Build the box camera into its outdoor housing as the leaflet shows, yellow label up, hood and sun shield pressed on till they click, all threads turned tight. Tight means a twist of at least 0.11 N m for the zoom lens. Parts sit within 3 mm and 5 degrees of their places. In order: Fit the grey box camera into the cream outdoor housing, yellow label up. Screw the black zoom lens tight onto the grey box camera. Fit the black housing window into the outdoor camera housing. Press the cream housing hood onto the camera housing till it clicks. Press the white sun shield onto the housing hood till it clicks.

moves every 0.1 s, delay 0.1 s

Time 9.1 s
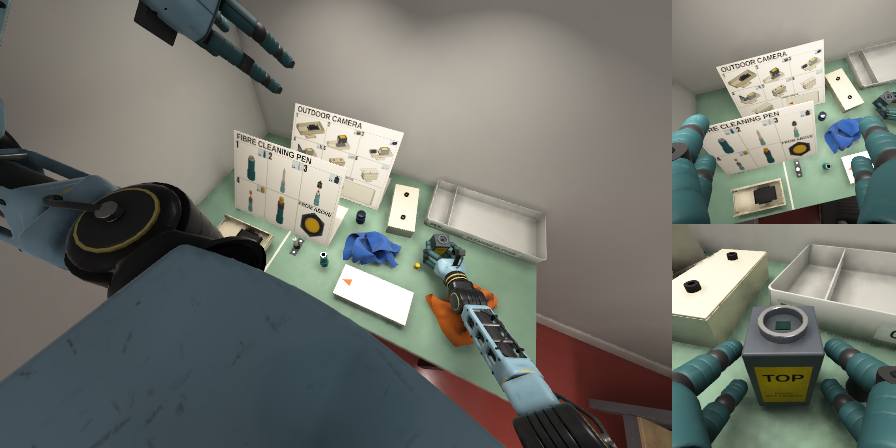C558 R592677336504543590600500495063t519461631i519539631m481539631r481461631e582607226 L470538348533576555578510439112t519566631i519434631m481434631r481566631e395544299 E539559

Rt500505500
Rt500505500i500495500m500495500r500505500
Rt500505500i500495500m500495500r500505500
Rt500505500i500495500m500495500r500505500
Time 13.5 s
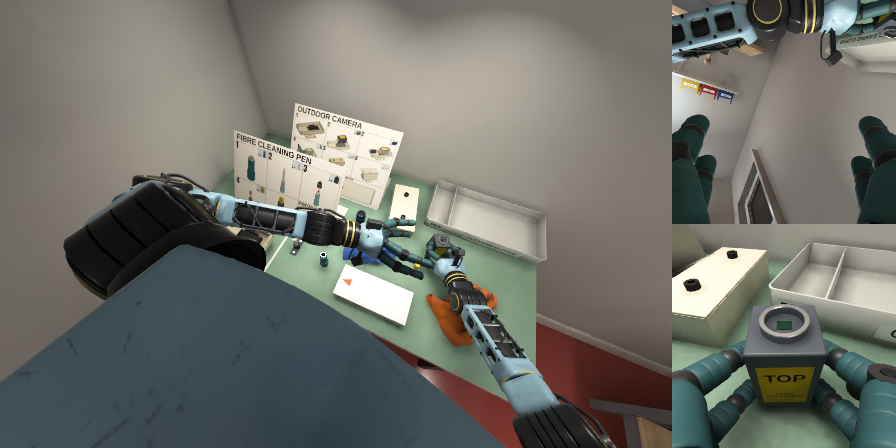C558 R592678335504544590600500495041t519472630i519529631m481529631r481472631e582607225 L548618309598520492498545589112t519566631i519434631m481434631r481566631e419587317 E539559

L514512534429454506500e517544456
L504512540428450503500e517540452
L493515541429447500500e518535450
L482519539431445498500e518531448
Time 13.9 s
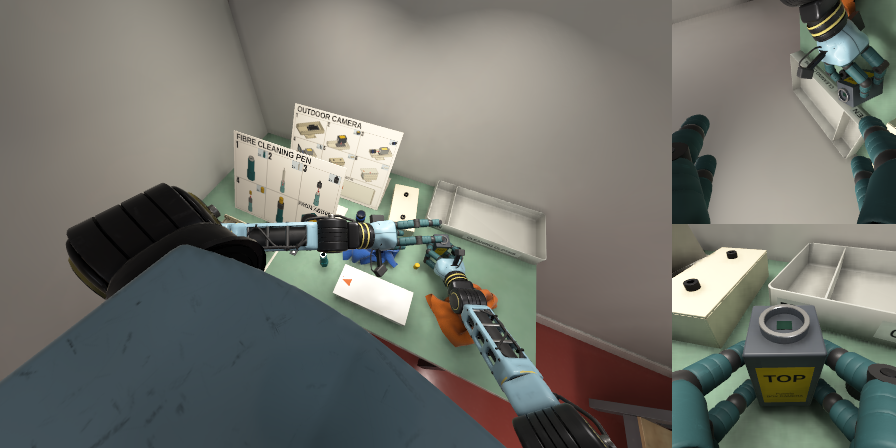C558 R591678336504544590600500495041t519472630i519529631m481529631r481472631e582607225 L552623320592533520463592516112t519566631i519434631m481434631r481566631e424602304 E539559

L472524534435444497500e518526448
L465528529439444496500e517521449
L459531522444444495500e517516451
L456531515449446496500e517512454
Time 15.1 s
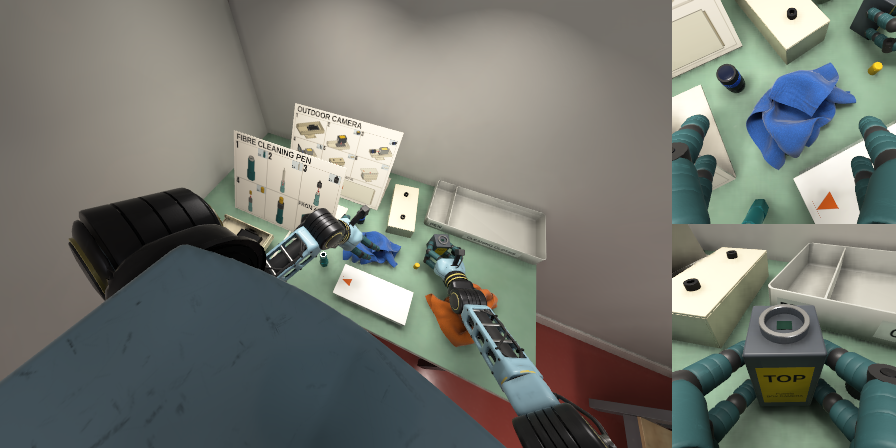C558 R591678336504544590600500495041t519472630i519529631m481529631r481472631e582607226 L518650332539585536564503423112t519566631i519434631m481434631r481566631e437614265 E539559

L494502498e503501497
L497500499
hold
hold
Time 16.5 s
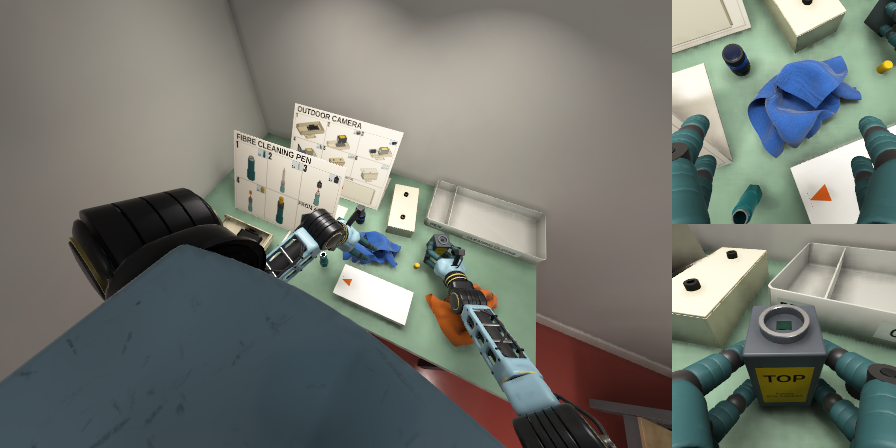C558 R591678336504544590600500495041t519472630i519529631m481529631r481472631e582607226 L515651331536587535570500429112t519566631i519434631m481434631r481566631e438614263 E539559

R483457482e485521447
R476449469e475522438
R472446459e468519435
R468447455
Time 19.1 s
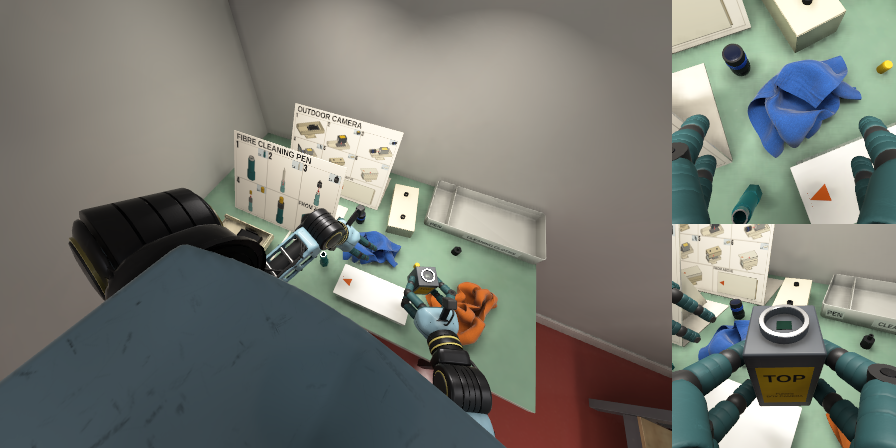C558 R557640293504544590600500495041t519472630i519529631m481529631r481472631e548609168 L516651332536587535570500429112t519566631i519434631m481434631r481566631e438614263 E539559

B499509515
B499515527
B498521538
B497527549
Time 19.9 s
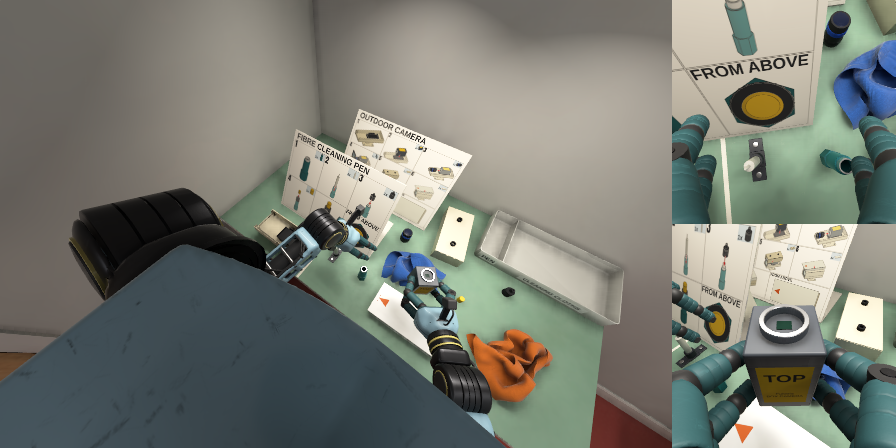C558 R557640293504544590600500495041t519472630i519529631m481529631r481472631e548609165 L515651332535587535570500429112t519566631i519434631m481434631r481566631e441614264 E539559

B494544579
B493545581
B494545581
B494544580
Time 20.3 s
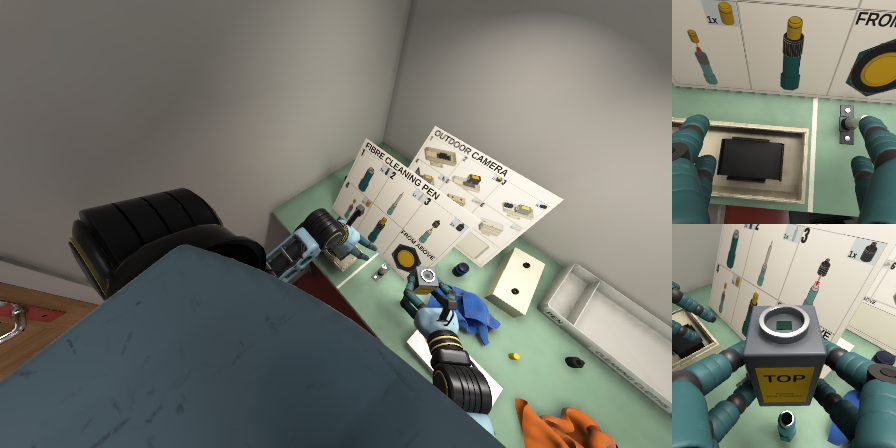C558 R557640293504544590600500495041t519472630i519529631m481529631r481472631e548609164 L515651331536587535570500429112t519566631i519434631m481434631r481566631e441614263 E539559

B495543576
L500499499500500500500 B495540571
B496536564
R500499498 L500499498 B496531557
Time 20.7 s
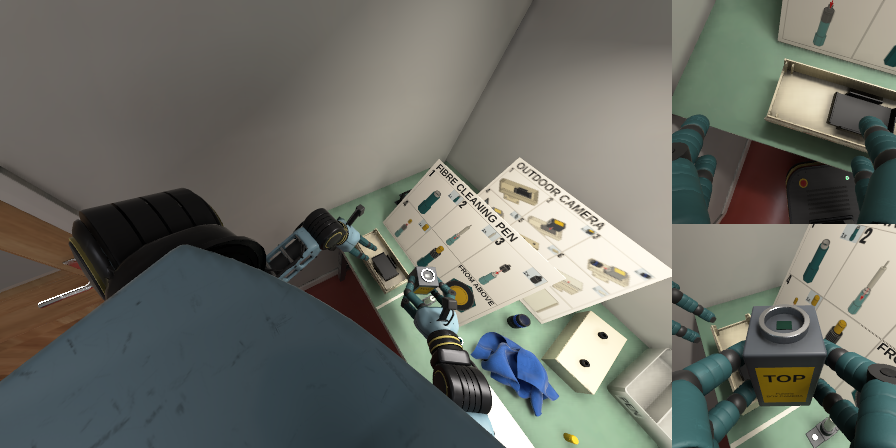C558 R557640293504544590600500495041t519472630i519529631m481529631r481472631e548609167 L516651331536587535570500428112t519566631i519434631m481434631r481566631e439614263 E539559

B497527548
B498521538
B499515527
B499509516
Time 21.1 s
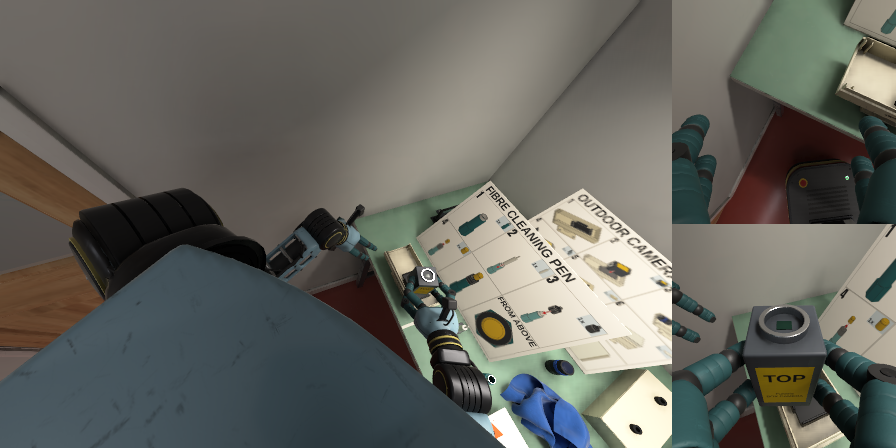C558 R557640293504544590600500495041t519472630i519529631m481529631r481472631e549609167 L516651331536587535570500428112t519566631i519434631m481434631r481566631e439614263 E539559

hold
hold
hold
hold
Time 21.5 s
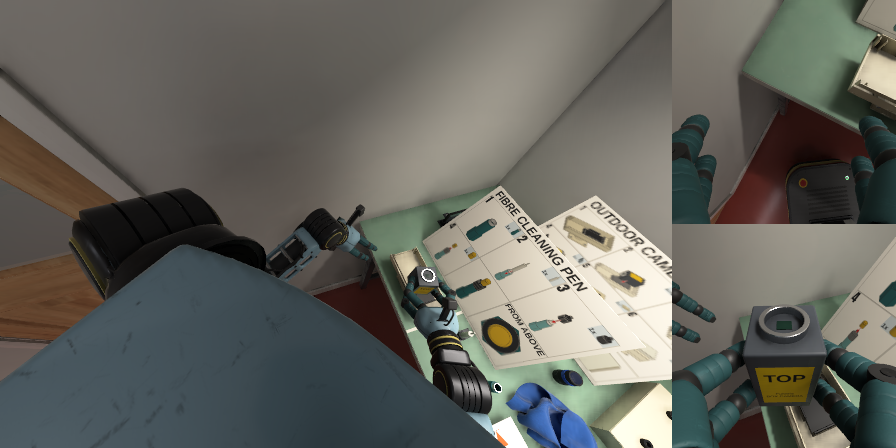C558 R557640293504544590600500495041t519472630i519529631m481529631r481472631e548609168 L516651332536587535570500428112t519566631i519434631m481434631r481566631e438614263 E539559

hold
hold
R501497502494499501500
R504494503487497502500
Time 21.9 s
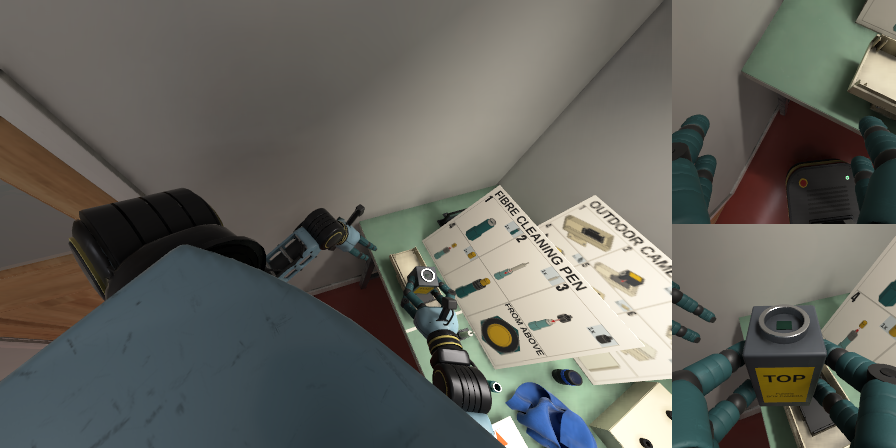C558 R557640293504544590600500495041t519472630i519529631m481529631r481472631e548609168 L516651332536587535570500429112t519566631i519434631m481434631r481566631e438614263 E539559

R506492506478495504500
R508491507473492504500
R508492508469491503500
R508494509468489502500
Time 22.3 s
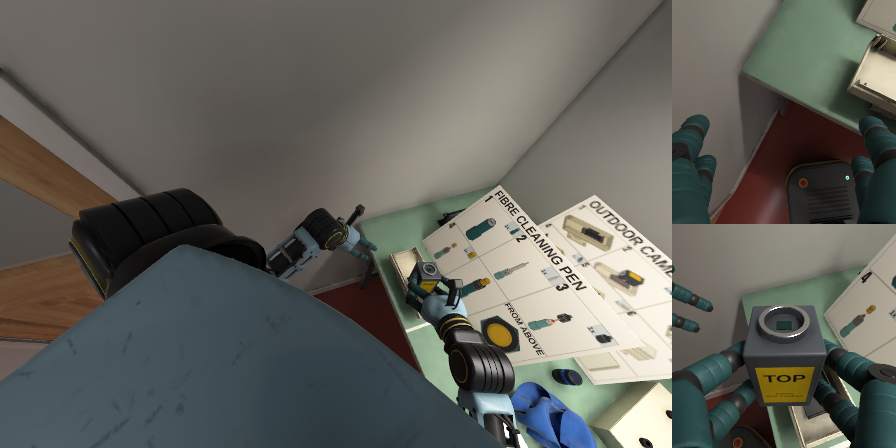C558 R558639295499561579600503500041t519472630i519529631m481529631r481472631e553613175 L516651332536587535570500429112t519566631i519434631m481434631r481566631e438614264 E539559

R507497509467489500500
R507500509467488498500
R507502509467488495500
R507505509467489493500
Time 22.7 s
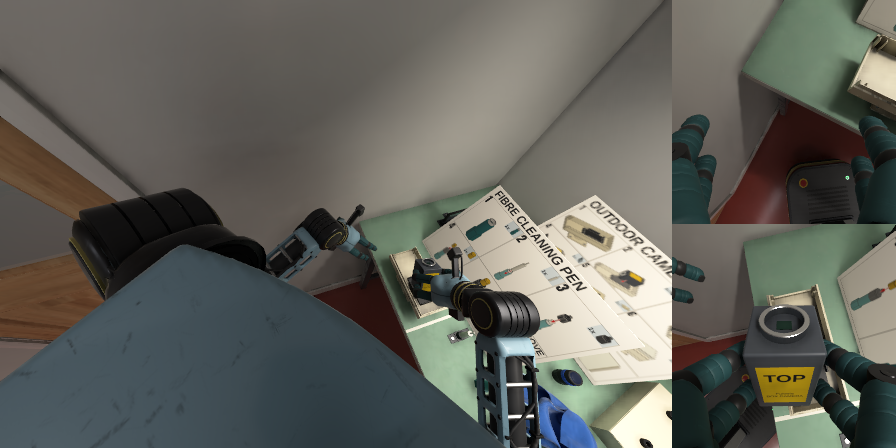C558 R561639297490585551599506510041t519472630i519529631m481529631r481472631e562617196 L515651332536587535570500429112t519566631i519434631m481434631r481566631e438614263 E539559

R507508509468490491500
R506511509468491489500
R506513509469492487500t500524493i500460480m500460480
R505515509470493486500e507476557
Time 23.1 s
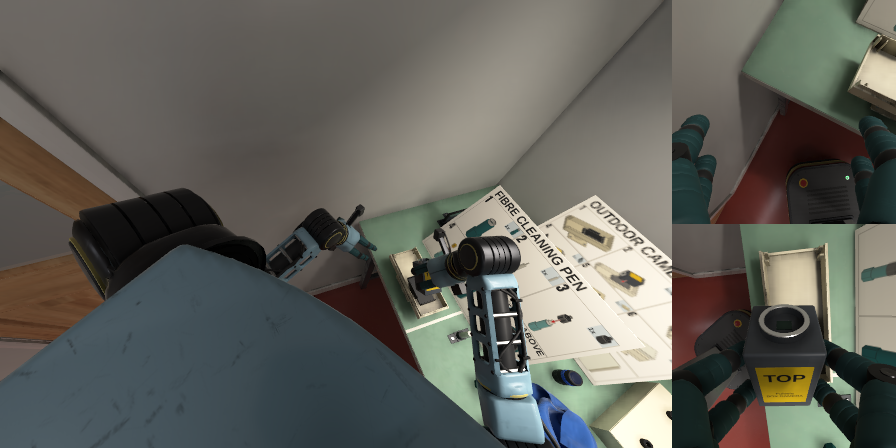C558 R563644299496599510598502522041t519472630i519529631m481529631r481472631e568614219 L515651331536587535570500429112t519566631i519434631m481434631r481566631e438614263 E539559

R504517508470495484500e513469556
R504520508472497483500e512464555
R506523506475499484500e501465550
R507525505480500486500e488471542
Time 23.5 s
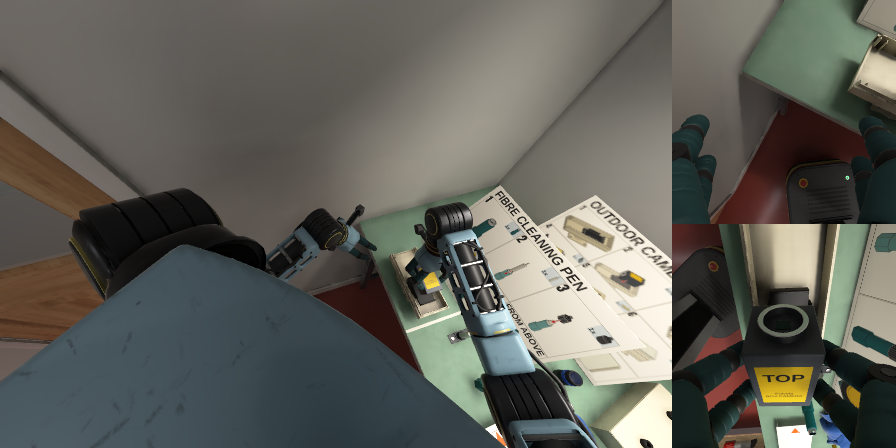C558 R565650302514596476596493529041t519471631i519529631m481529631r481471631e571605238 L515651331536587535570500429112t519566631i519434631m481434631r481566631e438614263 E539559

R505525502487500491500
R502523499493500495500
R500516498498500498500
R500508498
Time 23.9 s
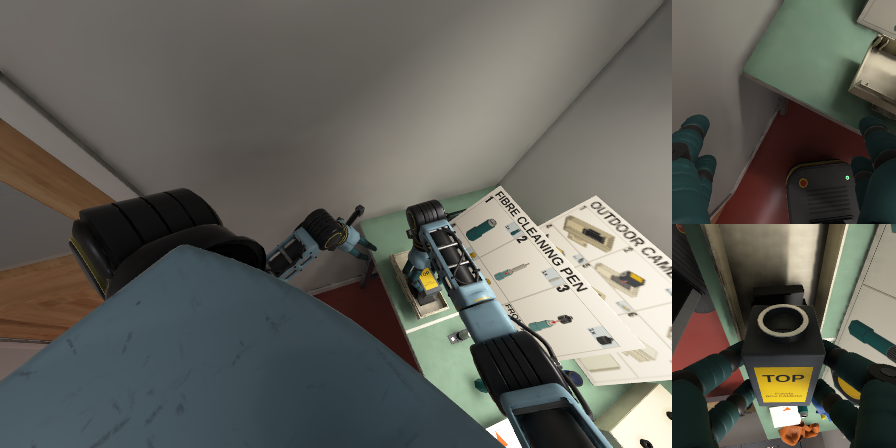C558 R567659302524589461595488530041t519471631i519529631m481529631r481471631e567598249 L515651331536587535570500429112t519566631i519434631m481434631r481566631e438614262 E539559

hold
hold
hold
hold
hold
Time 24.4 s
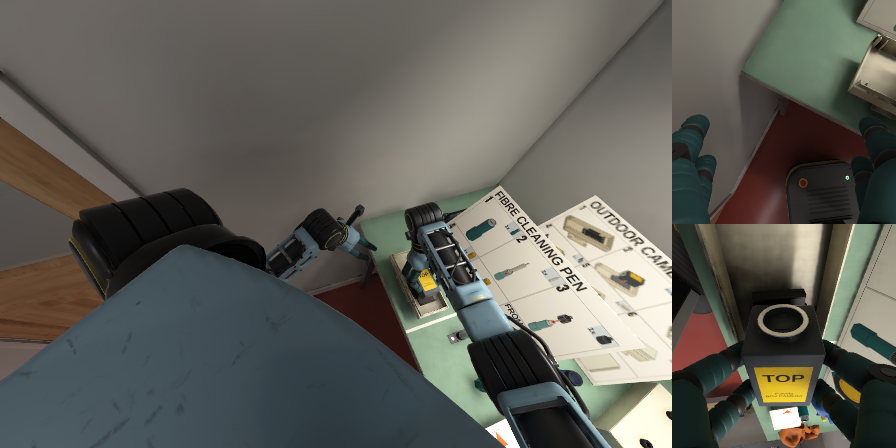C558 R567660302524589461595487530041t519471631i519529631m481529631r481471631e566597249 L515651331536587535570500429112t519566631i519434631m481434631r481566631e438614263 E539559

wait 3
R501501498
R502504498500501501500
R501506498
R501506499
R500505499
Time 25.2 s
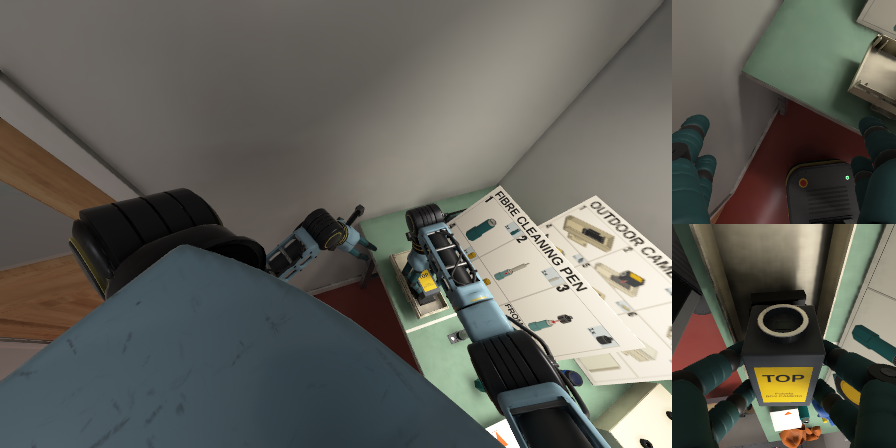C558 R567661302523589461595488529041t519471631i519529631m481529631r481471631e566598249 L515651331536587535570500429112t519566631i519434631m481434631r481566631e438614263 E539559

R499502498
R498501496
R498500495500500502500
R500500496499500506500
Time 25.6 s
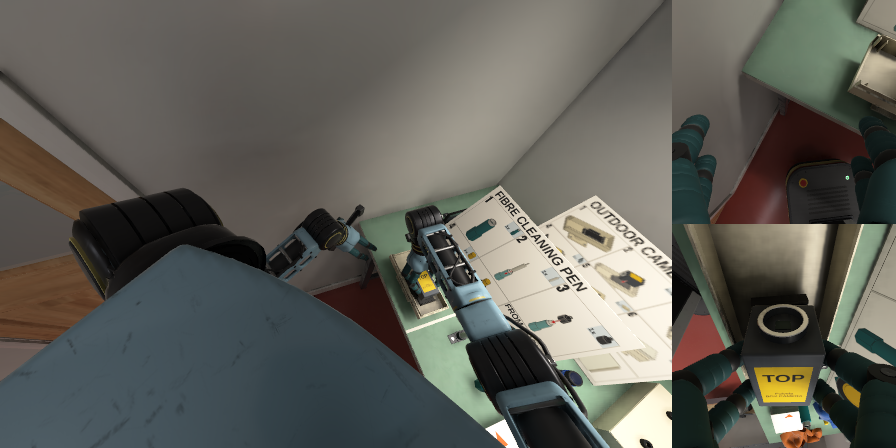C558 R567663302523589461595488529041t519471631i519529631m481529631r481471631e566598249 L515651331536587535570500429112t519566631i519434631m481434631r481566631e438614263 E539559

R502501498498500509500
R503503499497500509500
R502504500498500507500
R501504500
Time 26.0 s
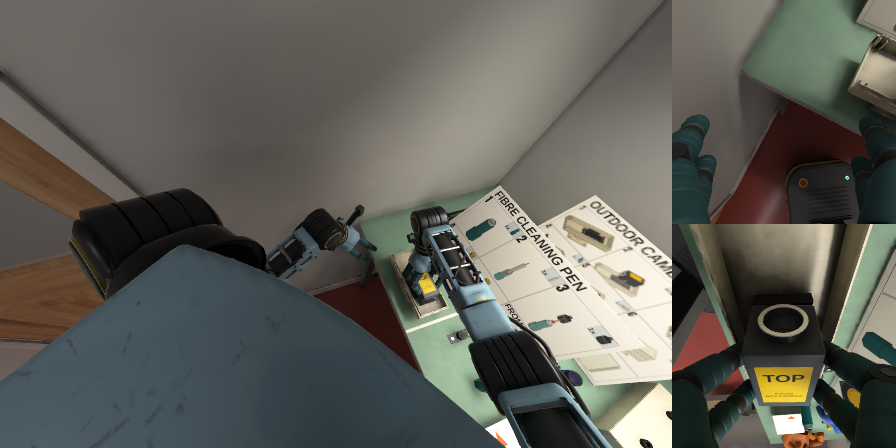C558 R567664301516590459596496529041t519471631i519529631m481529631r481471631e566597249 L515651331536587535570500429112t519566631i519434631m481434631r481566631e438614263 E539559

R501504501
R501503500500499501500
hold
hold
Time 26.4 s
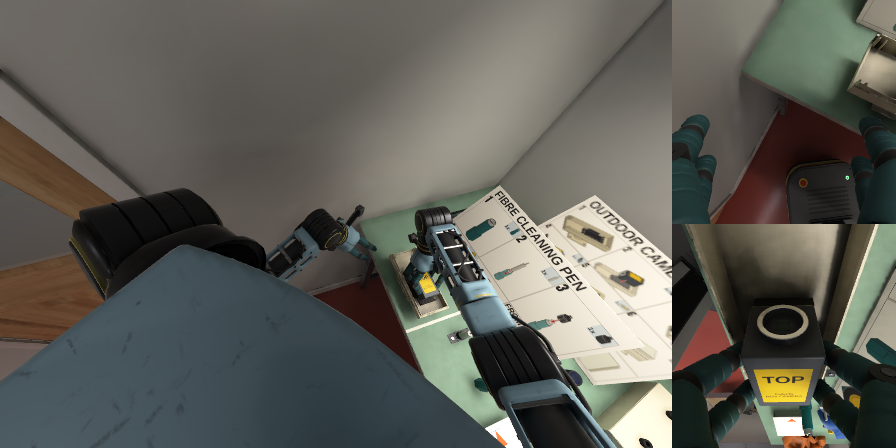C558 R568665302513590459596500529041t518471631i519528631m481529631r481471631e567596251 L515651332536587535570500429112t519566631i519434631m481434631r481566631e438614263 E539559

R500502500499500500500
R500502499
hold
hold
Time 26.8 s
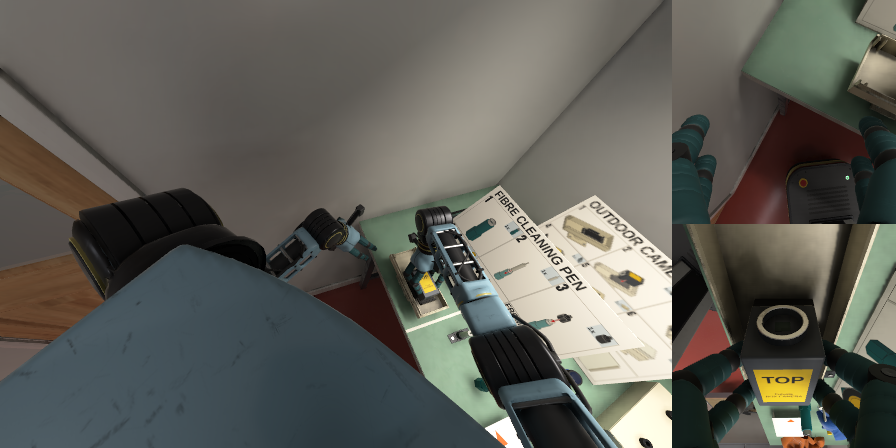C558 R568665303512590459595500530041t518471631i519528630m481528631r481471631e567596252 L516651332536587535570500429112t519566631i519434631m481434631r481566631e438614263 E539559

R500499499
R500496499499500499500
R499492498499500497500
R498488497500500494500
R497487497501500492500
R496488496501501492500
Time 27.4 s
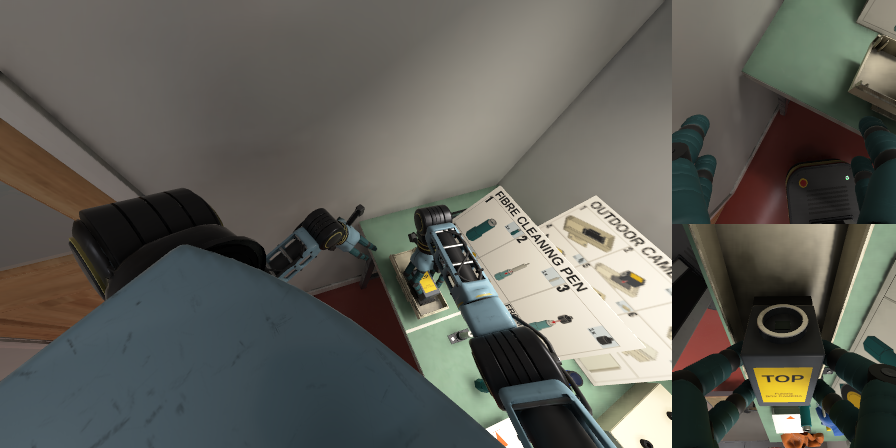C558 R568663302515590459595498530041t519471631i519528630m481528631r481471631e567596250 L515651331536587535570500429112t519566631i519434631m481434631r481566631e438614262 E539559

R497491497500501493500
R498494498500501495500
R499499499500500497500
R500504499
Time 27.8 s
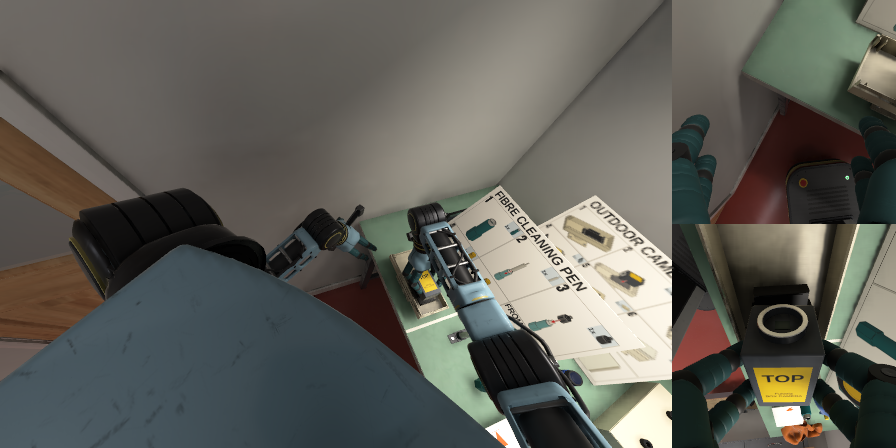C558 R567660302522589459595490529041t519471631i519528630m481528631r481471631e566597250 L515651331536587535570500429112t519566631i519434631m481434631r481566631e438614263 E539559

R500506498
R500506498
R499504498
R499502498
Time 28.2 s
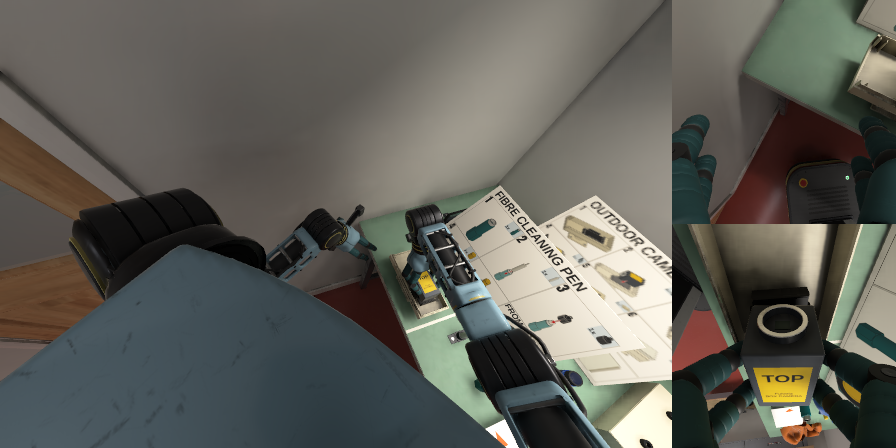C558 R567662301523588459595489529041t519471631i519528630m481528631r481471631e566597250 L515651331536587535570500429112t519566631i519434631m481434631r481566631e438614263 E539559

R498501496500500501500
R498500495499500502500
R500501496498500506500
R501502497497500509500
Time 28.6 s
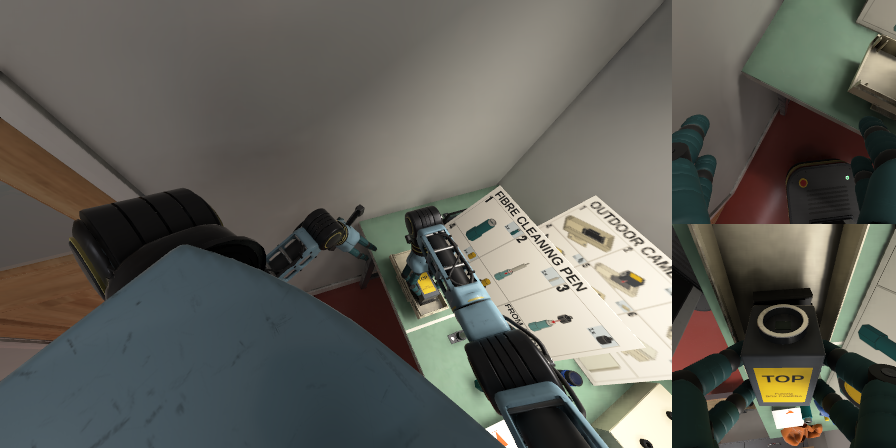C558 R567663301523588459595489529041t519471631i519528630m481529631r481471631e565598249 L515651331536587535570500429112t519566631i519434631m481434631r481566631e438614263 E539559

R501504499497500509500
R501505499498500507500
R500505500
R500504500
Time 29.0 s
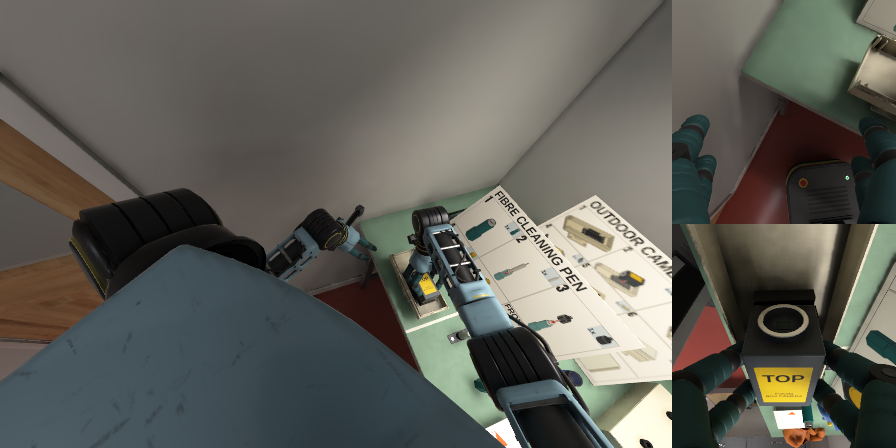C558 R567664301515589456596498529041t519471631i519529630m481529631r481471631e565596250 L515651331536587535570500429112t519566631i519434631m481434631r481566631e437614262 E539559

hold
R499501499500500501500
hold
hold
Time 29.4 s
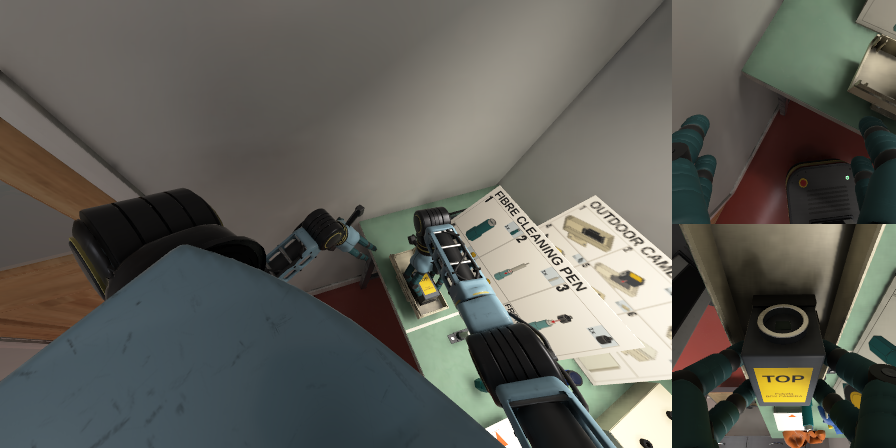C558 R568665301514589456596500529041t519471631i519529630m481529631r481471631e565595252 L515651331536587535570500429112t519566631i519434631m481434631r481566631e438614263 E539559

hold
hold
R499499499
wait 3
Rt500515497i500475492m500474491r500525492
R499500499t500503499i500495499m500495499r500505499
Rt500498500i500502500m500502500r500498500
Rt500496500i500504500m500504500r500496500
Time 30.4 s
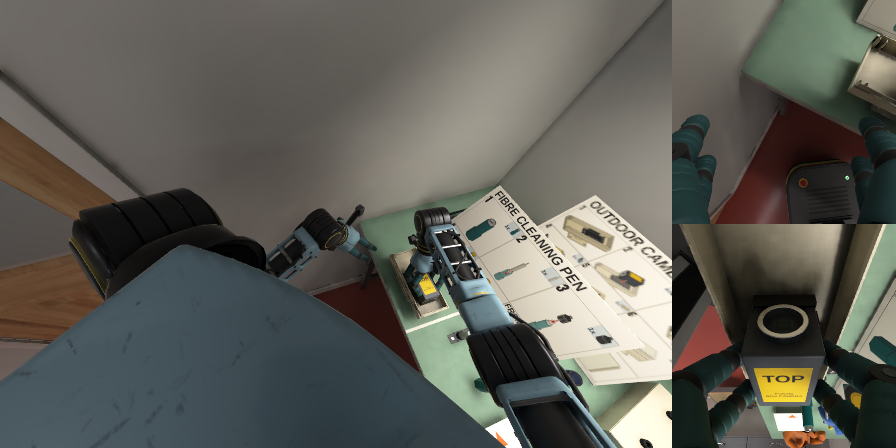C558 R568666301513589456596501529042t519471631i519529631m481529631r481471631e565595252 L515651331536587535570500429112t519566631i519434631m481434631r481566631e438614263 E539559

Rt500496500i500504500m500504500r500496500
hold
Rr500497500
Rt500499500
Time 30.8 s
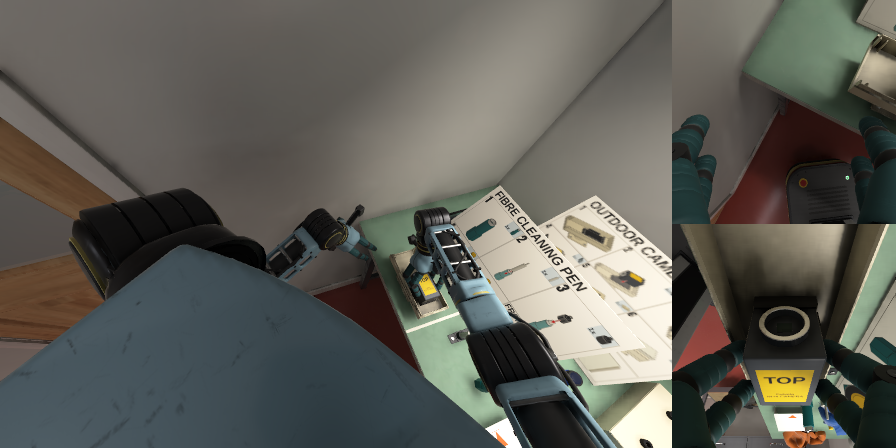C558 R568666301513589456596501529051t519467631i519533631m481534631r481467631e565595252 L515651331536587535570500429112t519566631i519434631m481434631r481566631e438614263 E539559

Rm500501500
Rt500499500
hold
R500499499
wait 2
R499486501
R498472505
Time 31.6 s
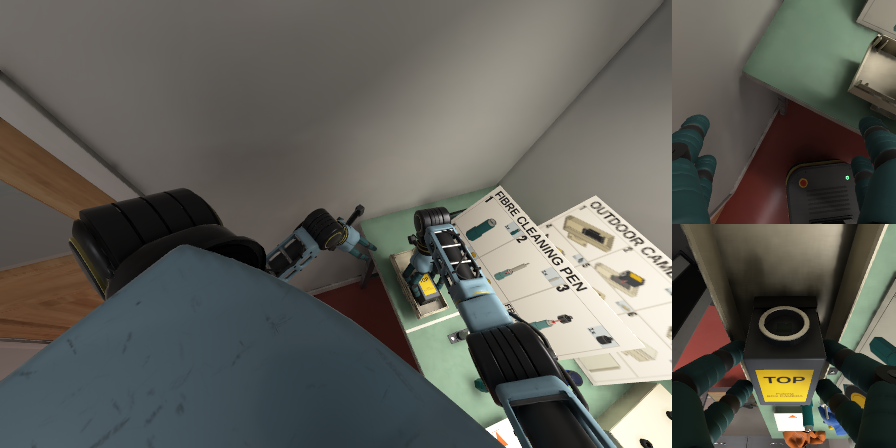C558 R568666301513589456596501529053t519465631i519534631m481535631r481465631e565595252 L515651331536587535570500429112t519566631i519434631m481434631r481566631e438614263 E539559

R495456513503498503500
R492449520506497506500
R487454526513495511500
R483465528519494515500
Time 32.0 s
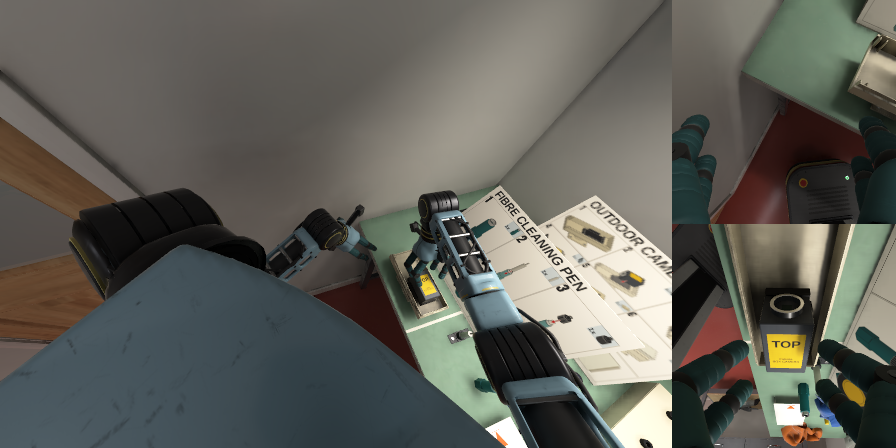C558 R566652306510591460595503531053t519465631i519534631m481535631r481465631e567594252 L515651331536587535570500429112t519566631i519434631m481434631r481566631e438614263 E539559

R480476524524496517500
R479484515526498517500
R479490502528503515500
R478495490529506513500
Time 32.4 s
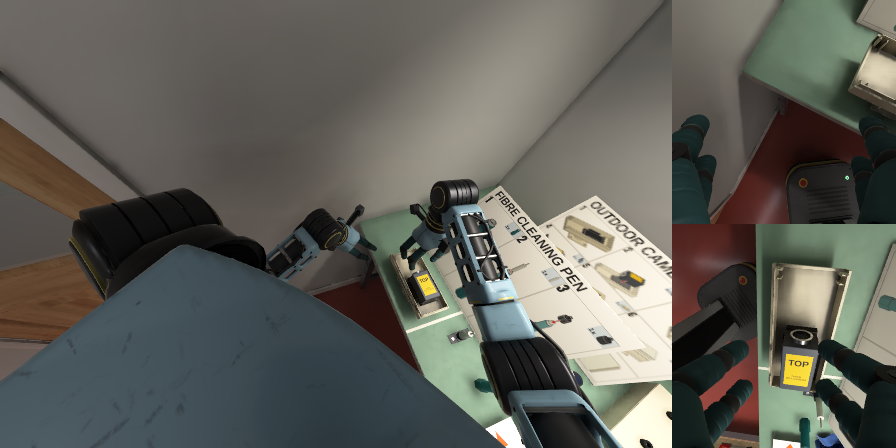C558 R559644314494599485592511537053t519465631i519534631m481535631r481465631e570597248 L515651331536587535570500428112t519566631i519434631m481434631r481566631e438614263 E539559

R477500476529510510500e503541432
R475505464529513508500
R474510450527515504500
R474514442525516501500
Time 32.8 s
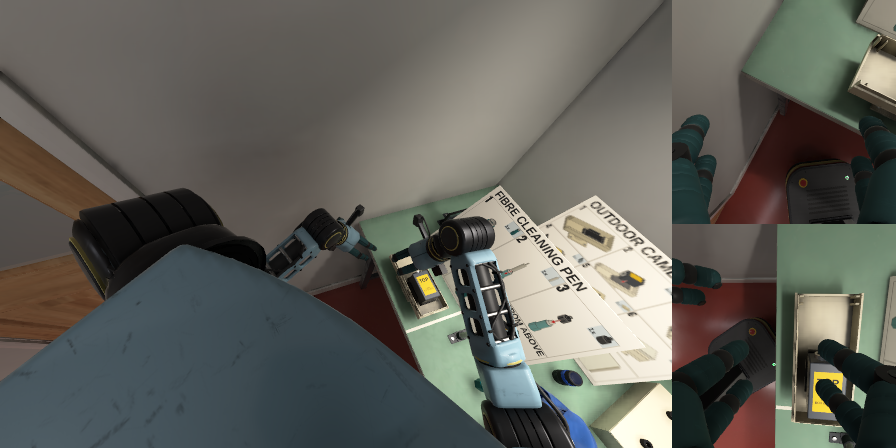C558 R551644308484597520595510530053t519465631i519534631m481535631r481465631e571610228 L515651331536587535570500428112t519566631i519434631m481434631r481566631e438614263 E539559

R476515441521515499500
R479514446517512497500
R483511457512509497500
R488509468508506497500
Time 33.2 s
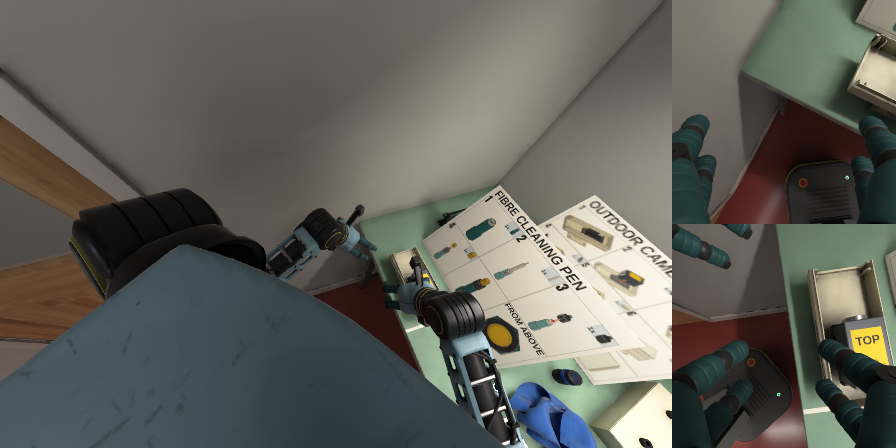C558 R545648293490590543598503517053t519465631i519534631m481535631r481465631e567617197 L515651332536587535570500428112t519566631i519434631m481434631r481566631e438614264 E539559

R493505481505504499500
R496503490
hold
hold
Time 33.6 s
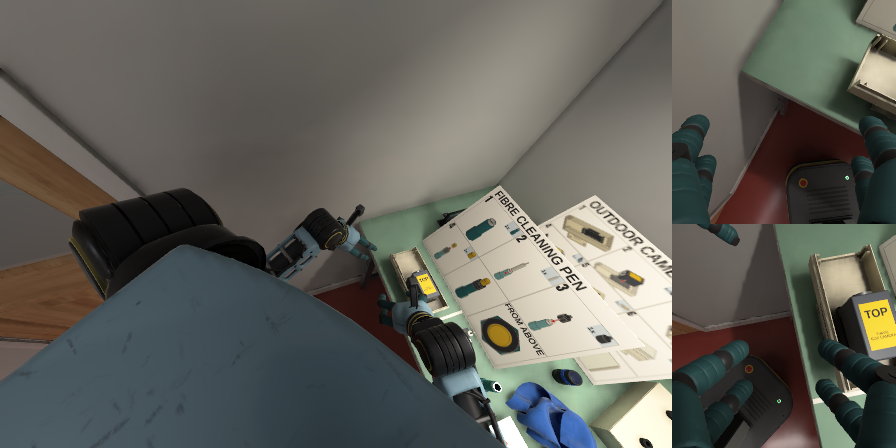C558 R542651285494586550599500511053t519465631i519534631m481535631r481465631e566615185 L516651332536587535570500428112t519566631i519434631m481434631r481566631e438614263 E539559

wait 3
R500500500
hold
hold
B499496500
B496486499
B491471498
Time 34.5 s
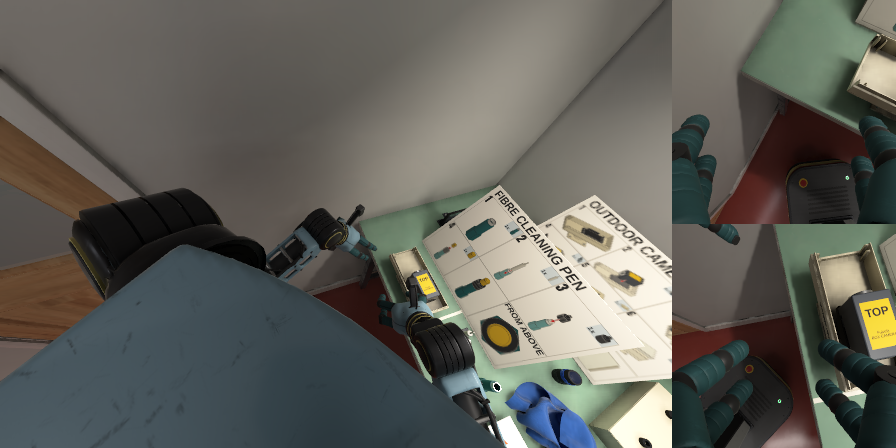C558 R542651284494587550599500511053t519465631i519534631m481535631r481465631e566615184 L516651331536587535570500429112t519566631i519434631m481434631r481566631e439614263 E539559

B487458497
B484449497
B484447497
R500500499 B485451497
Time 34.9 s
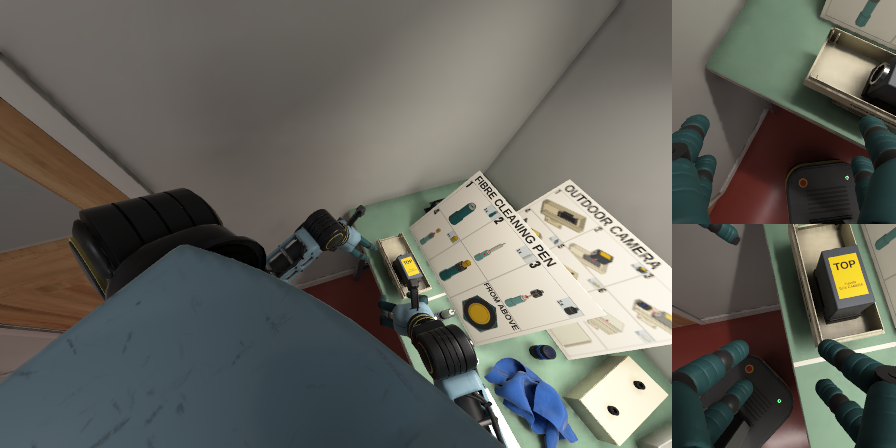C558 R543651284494586550599500511053t519465631i519534631m481535631r481465631e564614186 L516651331536587535570500428112t519566631i519434631m481434631r481566631e437614265 E539559

B488460498
B492473499
R496500505499500499500 B496489499
hold
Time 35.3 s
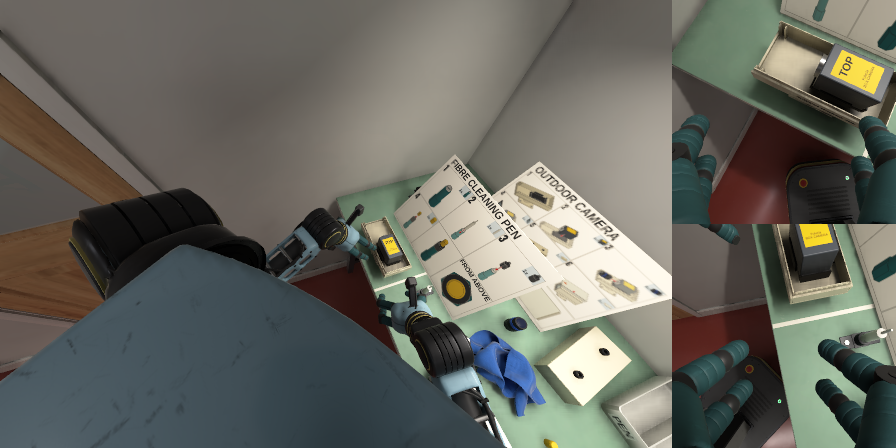C558 R541651286494586550599500511053t519465631i519534631m481535631r481465631e564615187 L515651333535587536570501429112t519566631i519434631m481434631r481566631e437614266 E539559

hold
hold
hold
hold
